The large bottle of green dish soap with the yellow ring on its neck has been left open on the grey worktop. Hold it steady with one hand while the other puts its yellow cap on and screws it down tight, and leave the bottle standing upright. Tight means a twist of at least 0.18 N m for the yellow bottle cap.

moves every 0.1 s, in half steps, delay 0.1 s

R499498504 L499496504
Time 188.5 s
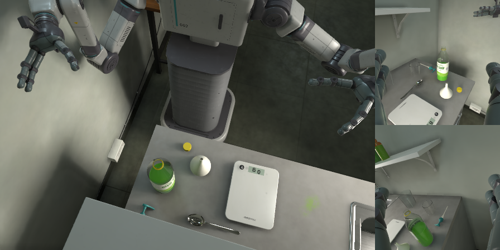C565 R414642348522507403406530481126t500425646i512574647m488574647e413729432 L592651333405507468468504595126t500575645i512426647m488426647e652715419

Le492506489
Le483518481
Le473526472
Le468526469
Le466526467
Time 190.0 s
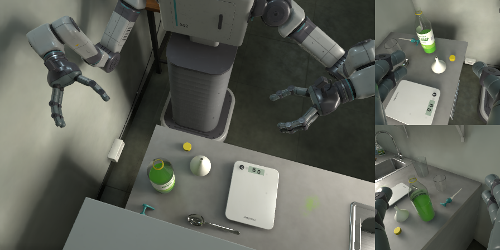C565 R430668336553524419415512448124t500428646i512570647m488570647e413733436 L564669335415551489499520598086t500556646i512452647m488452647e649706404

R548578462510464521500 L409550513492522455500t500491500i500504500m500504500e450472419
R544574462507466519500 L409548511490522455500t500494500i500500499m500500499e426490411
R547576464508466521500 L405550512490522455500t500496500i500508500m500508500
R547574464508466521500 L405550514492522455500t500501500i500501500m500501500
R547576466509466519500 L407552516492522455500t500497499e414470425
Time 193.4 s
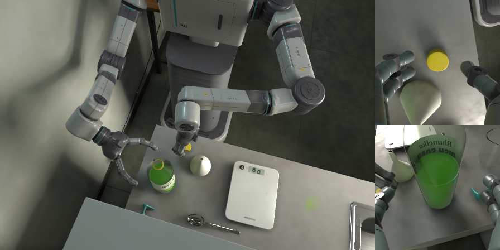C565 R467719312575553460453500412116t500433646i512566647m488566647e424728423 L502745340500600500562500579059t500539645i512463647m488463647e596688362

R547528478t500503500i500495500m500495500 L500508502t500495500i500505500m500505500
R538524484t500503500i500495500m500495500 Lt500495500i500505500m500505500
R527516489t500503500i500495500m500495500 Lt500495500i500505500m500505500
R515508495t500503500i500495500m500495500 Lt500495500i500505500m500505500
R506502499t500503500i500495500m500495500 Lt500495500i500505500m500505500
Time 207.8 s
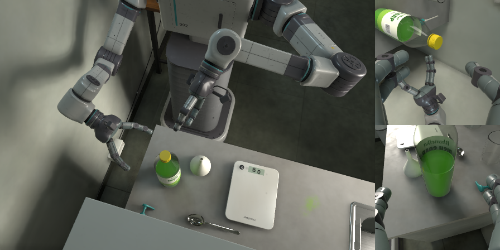C565 R460710324575553460453500412126t500428646i512571647m488571647e419730430 L498671329454562436476422442074t500546645i512455646m488455646e616666368

L500498502
hold
hold
hold
hold
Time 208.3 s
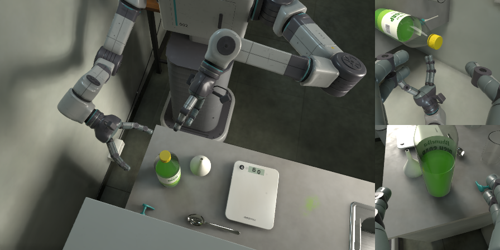C565 R460710324575553460453500412126t500428646i512571647m488571647e419730430 L498671329454562436476422442074t500546645i512455646m488455646e616666368

done
